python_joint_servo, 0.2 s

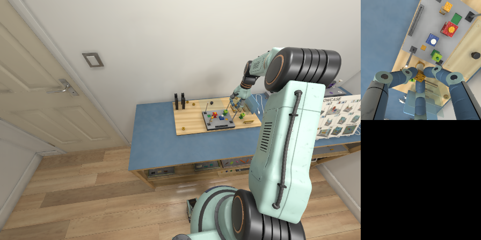R joints 23 42 78 1 56 -20, 547 -236 189, -1 -1 -100, 100 -6 -1, 14, tips 0 -15 145, 12 7 146, -13 7 146. Torso joints 321. Base. Head -7 53. Camera 41 201 764, 60 -8 -80, -13 -99 0
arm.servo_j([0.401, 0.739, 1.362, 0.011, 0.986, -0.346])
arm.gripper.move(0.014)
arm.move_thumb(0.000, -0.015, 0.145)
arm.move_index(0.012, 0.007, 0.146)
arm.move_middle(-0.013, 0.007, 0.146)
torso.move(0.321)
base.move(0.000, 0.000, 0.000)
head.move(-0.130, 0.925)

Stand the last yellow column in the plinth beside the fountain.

arm.servo_j([0.373, 0.793, 1.403, 0.019, 0.891, -0.412])
arm.gripper.move(0.000)
arm.move_thumb(0.000, -0.004, 0.141)
arm.move_index(-0.004, -0.001, 0.136)
arm.move_middle(0.004, -0.002, 0.137)
